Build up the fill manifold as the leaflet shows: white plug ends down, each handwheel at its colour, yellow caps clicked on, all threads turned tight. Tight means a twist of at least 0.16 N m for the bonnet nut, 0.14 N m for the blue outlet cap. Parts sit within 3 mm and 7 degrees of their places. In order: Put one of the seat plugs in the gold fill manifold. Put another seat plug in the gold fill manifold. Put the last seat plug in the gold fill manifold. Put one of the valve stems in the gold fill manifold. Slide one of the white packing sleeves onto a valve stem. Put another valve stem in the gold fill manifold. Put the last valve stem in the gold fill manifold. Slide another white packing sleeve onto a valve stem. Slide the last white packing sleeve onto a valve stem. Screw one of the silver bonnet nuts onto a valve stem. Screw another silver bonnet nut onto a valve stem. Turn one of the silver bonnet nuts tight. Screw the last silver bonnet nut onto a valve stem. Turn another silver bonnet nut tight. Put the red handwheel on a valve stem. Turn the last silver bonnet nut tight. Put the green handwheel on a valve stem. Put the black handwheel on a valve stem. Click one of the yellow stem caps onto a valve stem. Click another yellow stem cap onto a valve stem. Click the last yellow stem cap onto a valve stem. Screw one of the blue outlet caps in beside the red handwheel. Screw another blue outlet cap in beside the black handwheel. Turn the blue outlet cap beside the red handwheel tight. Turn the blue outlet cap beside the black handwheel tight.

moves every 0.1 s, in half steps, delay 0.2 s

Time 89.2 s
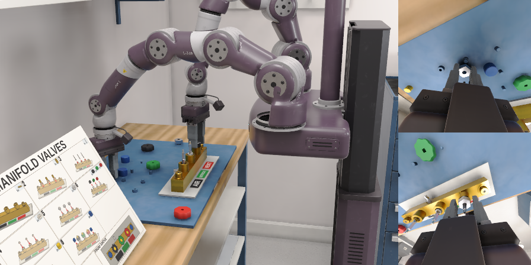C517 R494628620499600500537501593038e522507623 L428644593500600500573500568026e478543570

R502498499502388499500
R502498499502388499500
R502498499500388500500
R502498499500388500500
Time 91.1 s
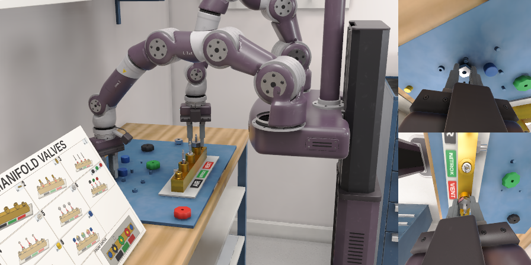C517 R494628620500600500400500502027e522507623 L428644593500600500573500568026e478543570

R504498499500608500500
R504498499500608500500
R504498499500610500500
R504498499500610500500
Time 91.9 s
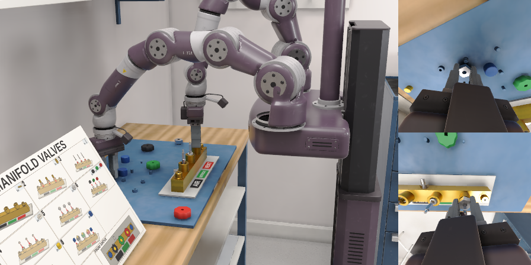C517 R494628620500600500515500599027e522507623 L428644593500600500573500568026e478543570

R504498499500610500500
R504498499500610500500
R504498499500610500500
R504498499500602500500
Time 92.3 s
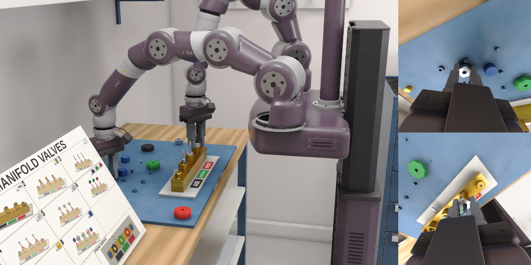C517 R494628620500600500575500566027e522507623 L428644593500600500573500568026e478543570

R504498499500566500500
R504498499500528500500
R503498501500510500490
R503498501500504500490
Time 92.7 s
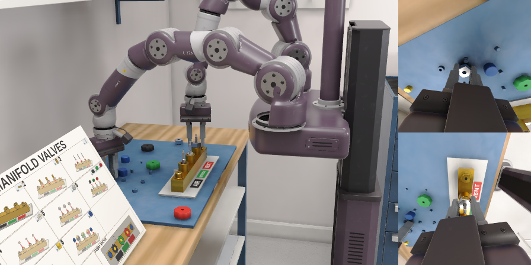C517 R494628620500600500600500496029e522507623 L428644593500600500573500568026e478543570

hold
hold
hold
R504498501500504500510 L503486501
R504496501500504500509 L504470501
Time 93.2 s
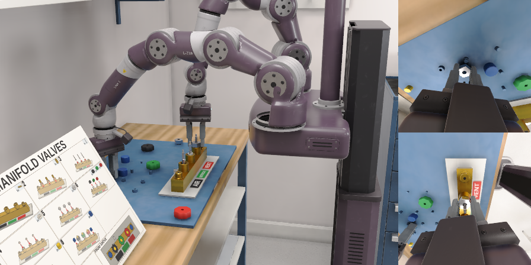C517 R494628620500600500600500493029e522507623 L428644593500600500573500568026e478543570

R503488501 L506444500500494500500
R502478499 L512422498500486500500
R502460499 L527404493500466500500
R502446499 L546400492500442500500
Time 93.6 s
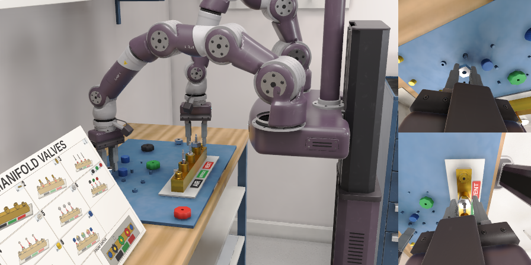C517 R494627620500600500600500492038e523506623 L429636593499600500571500571026e479538570

R503448503500496500500 L562410489499416498500
R499460509500492500500 L574428487499398498500
R493478530500478500500 L581454485499388498500
R485492553500462500503 L581476485501384497500
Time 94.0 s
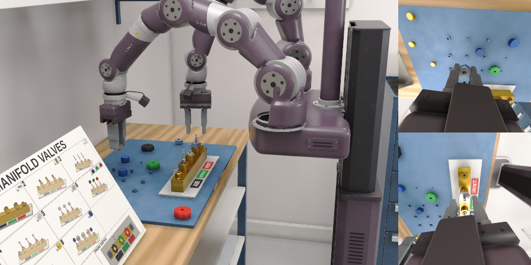C517 R494618620499600500600501493038e529500625 L437619592498600501538500592026e488519567

R479508580500444500500 L582492487501384497500
R473522601502428499500 L584498486501384497500
R471536614502418499500 L584498486499384498500
R471548620503414501500 L583498484499384498500
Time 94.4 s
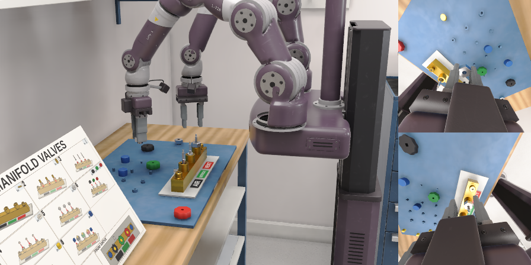C517 R490616634500600499597501526041e529499631 L456613589498600501448499585026e499507565

R470558623503414501500 L583498484499384498500
R470562618503416501500 L581498485501386497500
R473558607503424501500 L574500487501398497500
R476548591503434503500 L563500488499414498500
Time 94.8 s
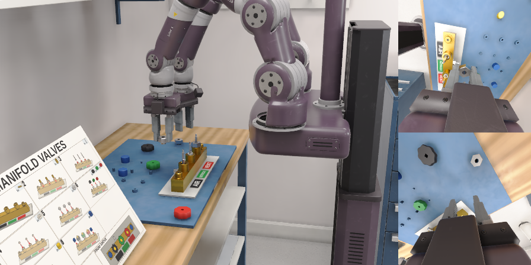C517 R484625656500600499569501572041e519509646 L471613587498600500404498527026e509501563

R484532564503454503500 L545504490500438500500
R491518538504472501500 L529510493500462500500
R495508518504486501500 L513508494500482500500
R499502504503496501500 L505502496
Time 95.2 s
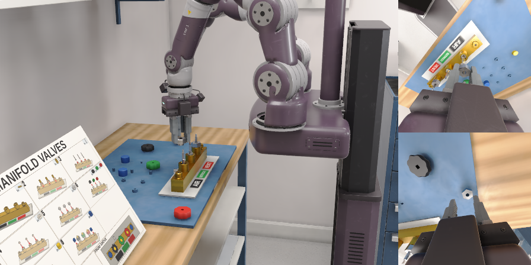C517 R478636677500600499526501596041e514521658 L484614585499600500408499461026e515498562

hold
hold
hold
R501504497500502500500 L501504497
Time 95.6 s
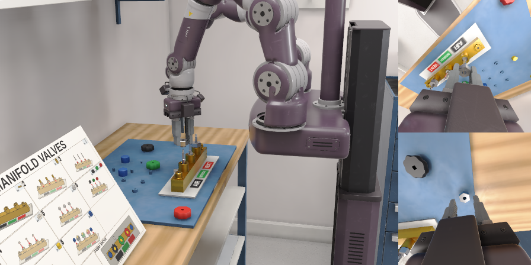C517 R478637678500600500523500597041e513522659 L485614585499600500410499457026e516498562

R499512498500504500500 L501514496
R499524498 L501524496
R501530497 L501532497
R501526497 L501536497
R502514499 L502534499
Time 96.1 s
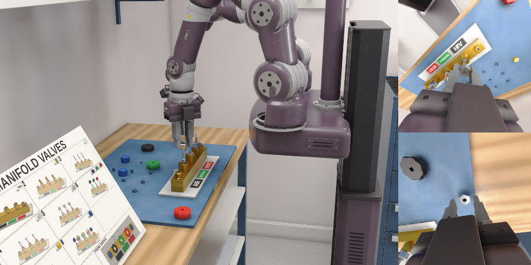C517 R478640678500600500524500597041e512525660 L485618584499600500410499457026e514500563

R502506499 L503528497
R502500499500500500483 L501518497
L501512497
L502508499
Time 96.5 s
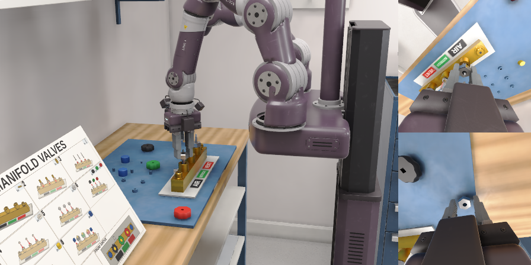C517 R478644678500600500524500597041e511528661 L485625584499600500410499457026e510505566

R501498497 L502504499
hold
R501498497500500500496
hold
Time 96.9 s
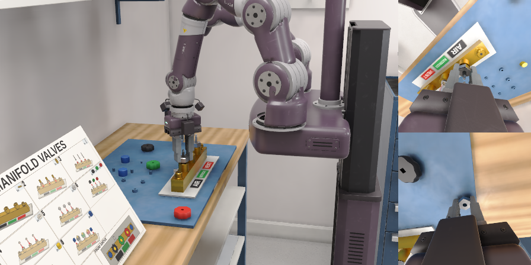C517 R478644678500600500524500597027e511528661 L485627584499600500410499457027e509506567

hold
L501502497500548500504
L502502499499598498500
L502502499499620498500
L502502499500622500500
L504502499500622500500
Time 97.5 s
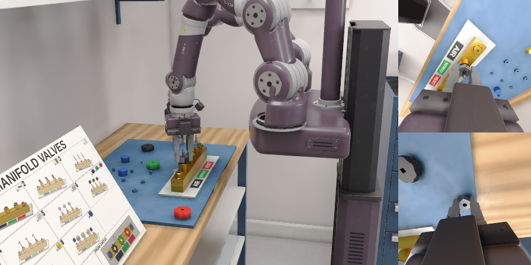C517 R478644678500600500524500597027e511528661 L485627584499600500400499490026e508506567

L504502499499622498500
L504502499499622498500
L504502499500622500500
L504502499500622500500
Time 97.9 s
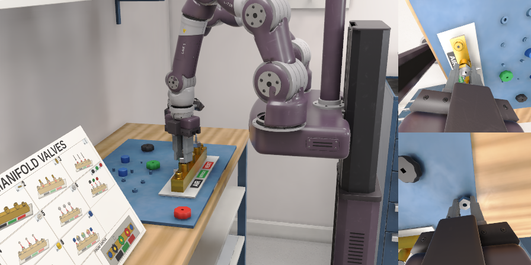C517 R478644678500600500524500597027e511528661 L485627584499600500431499572026e508506567

L503502497499622498500
L503502497499622498500
L503500497500622500500
L503500497500622500500
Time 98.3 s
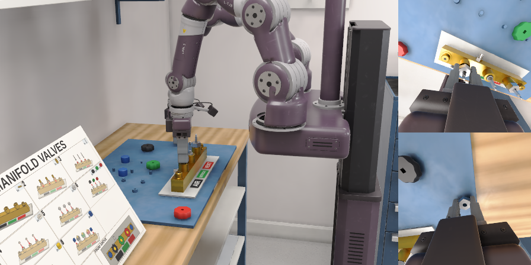C517 R478644678500600500524500597027e511528661 L485627584499600501513499599026e508506567

L503500497498622501500
L503500497498620501500
L503500497500620500500
L503500497500622500500
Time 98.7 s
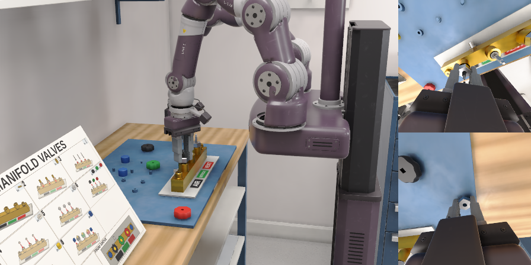C517 R478644678500600500524500597027e511528661 L485627585499600501580500561026e508506567

L503500495498622501500
L503500495500620500500
L503500495500620500500
L501500496500622500500
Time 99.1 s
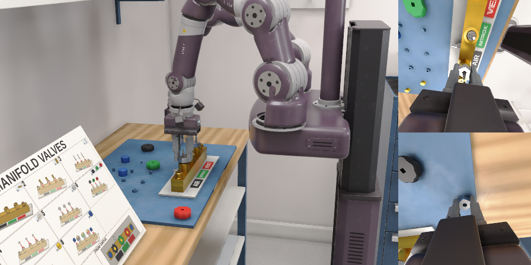C517 R478644678500600500524500597027e511528661 L485627585500600500593501464026e508506567

L501500496500622500500
L501500497501620502500
L501500497500612500500
L501500497500570500500
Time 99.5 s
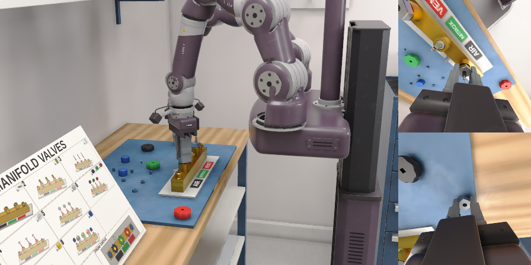C517 R478644678500600500524500597027e511528661 L485627585500600500530500405026e508506567

L501500497501518502511
L501500497500456500500
L501498497500408500500
L500498500500386500500
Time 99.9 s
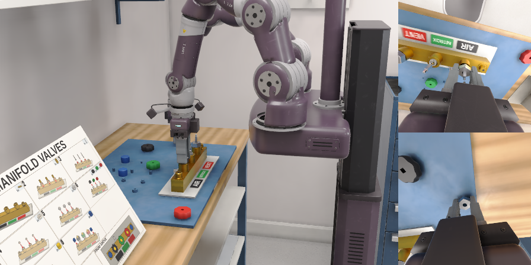C517 R478644678500600500524500597027e511528661 L485628584499600500479500402037e508506567

L502498499500384500500
L501498497500382500500
L501498497500382500500
L502500499500384500500
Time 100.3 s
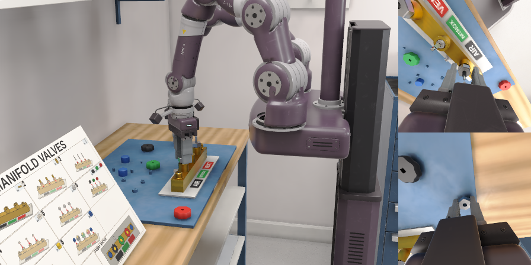C517 R478644678500600500524500597027e511528660 L485628584500600500543500410037e508506567

L502500499500382500500
L501498497500382500500
L501498497500384500500
L501498497500384500500
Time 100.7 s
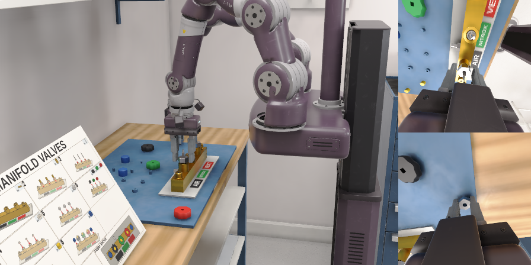C517 R478644678500600500524500597027e511528660 L485628584500600501599500486037e508506567

L502500499500382500500
L502500499500382500500
L502498499500382500500
L501498497500384500500
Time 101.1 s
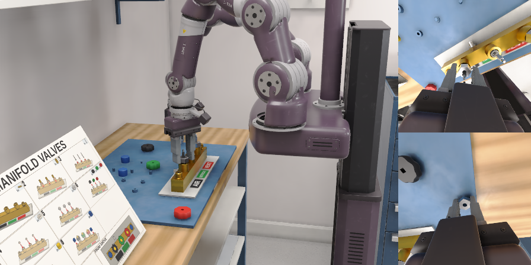C517 R478644678500600500524500597027e511528660 L485628584499600500575500567037e508506567

L501498497500382500500
L501498497500384500500
L502498499500384500500
L502498499500382500500
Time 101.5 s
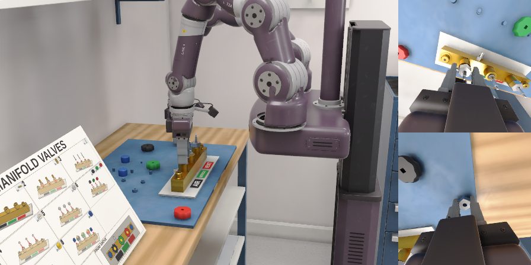C517 R478644678500600500524500597027e511528661 L485628584500600500497500600037e508506567

L502498499501382502500
L501500497501382502500
L501500497500382500500
L501498497500384500500
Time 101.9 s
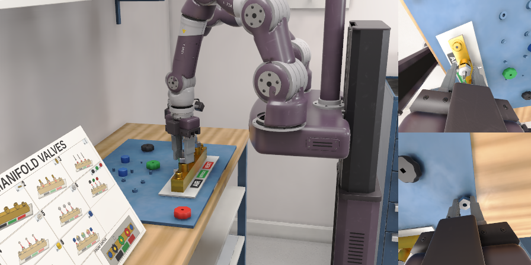C517 R478644678500600500524500597027e511528660 L485627584500600500421500562037e508506567

L502498499500392500500
L502498499501430502500
hold
hold
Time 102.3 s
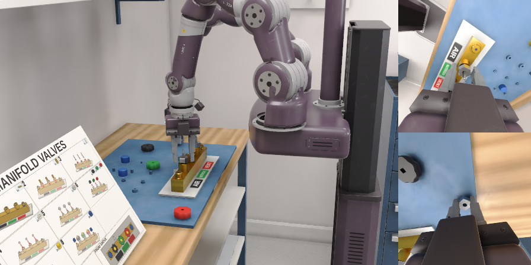C517 R478644678500600500524500597027e511528660 L485628584500600500400500491037e508506567

hold
hold
L501500497
L501500496
hold
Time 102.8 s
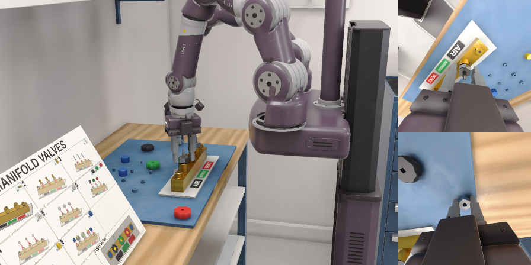C517 R478644678500600500524500597027e511528660 L485628584499600500404499471037e508506567

hold
hold
L502498499500548500485
L502498499500596500500
L501500497500614500500
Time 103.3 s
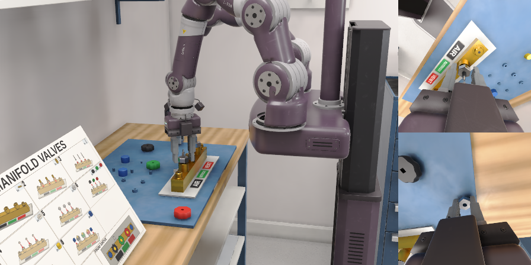C517 R478644678500600500524500597027e511528660 L485628584499600500404499471037e508506567

L501500497500616500500
L501500497499618498500
L503500497499618498491
L503500497500618500500
